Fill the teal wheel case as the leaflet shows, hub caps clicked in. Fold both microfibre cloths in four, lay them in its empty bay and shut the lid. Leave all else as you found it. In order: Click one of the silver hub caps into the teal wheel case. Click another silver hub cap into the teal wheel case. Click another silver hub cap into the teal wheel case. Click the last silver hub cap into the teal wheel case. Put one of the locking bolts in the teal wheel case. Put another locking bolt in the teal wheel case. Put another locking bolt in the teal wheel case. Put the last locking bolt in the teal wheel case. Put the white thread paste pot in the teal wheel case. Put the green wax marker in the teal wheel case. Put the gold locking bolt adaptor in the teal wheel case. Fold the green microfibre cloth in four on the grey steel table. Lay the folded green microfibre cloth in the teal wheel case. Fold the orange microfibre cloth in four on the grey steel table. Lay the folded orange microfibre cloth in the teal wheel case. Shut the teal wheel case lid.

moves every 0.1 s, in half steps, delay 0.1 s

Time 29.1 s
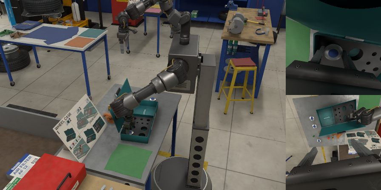C533 R466685686500600500481500402110e527601721 L471822624500600500525500597056e465724570

hold
hold
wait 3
L500504500
hold
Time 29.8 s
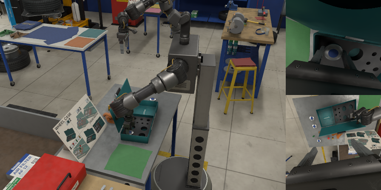C533 R466685686500600500481500402110e527602721 L471822624500600500524500597056e465724570

L500504502
L500504500
hold
L498506502
L500504504
L502504502
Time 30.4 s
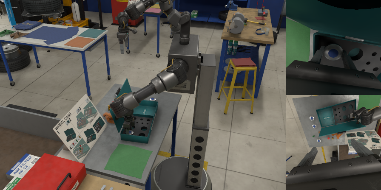C533 R466685686500600500481500402110e527601721 L471822624500600500525500597056e465724570

hold
hold
L504504500
L502504498
